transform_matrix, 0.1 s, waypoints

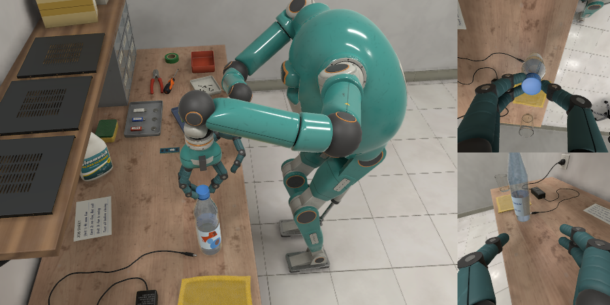R 424 315 130, 37 83 -43, 91 -40 0, 82, tips 0 -50 146, 12 50 147, -12 50 147. L 465 509 241, 0 1 -100, -100 -9 0, 22, tips 0 18 145, 12 -20 146, -12 -21 146. Camera 446 1161 965, -5 -73 -68, -100 8 -2
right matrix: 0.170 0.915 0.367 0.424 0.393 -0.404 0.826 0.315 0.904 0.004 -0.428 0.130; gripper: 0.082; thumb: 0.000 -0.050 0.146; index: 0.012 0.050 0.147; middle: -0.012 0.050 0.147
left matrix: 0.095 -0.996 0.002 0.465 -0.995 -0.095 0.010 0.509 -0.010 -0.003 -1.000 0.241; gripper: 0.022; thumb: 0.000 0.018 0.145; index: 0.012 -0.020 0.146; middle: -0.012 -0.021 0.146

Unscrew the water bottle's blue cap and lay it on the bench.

right matrix: 0.158 0.918 0.365 0.430 0.396 -0.397 0.828 0.331 0.904 0.014 -0.427 0.123; gripper: 0.083; thumb: 0.000 -0.051 0.146; index: 0.012 0.048 0.147; middle: -0.012 0.048 0.147
left matrix: 0.105 -0.994 0.004 0.460 -0.994 -0.105 0.008 0.475 -0.008 -0.005 -1.000 0.250; gripper: 0.008; thumb: 0.000 -0.012 0.129; index: 0.012 0.005 0.135; middle: -0.012 0.004 0.136
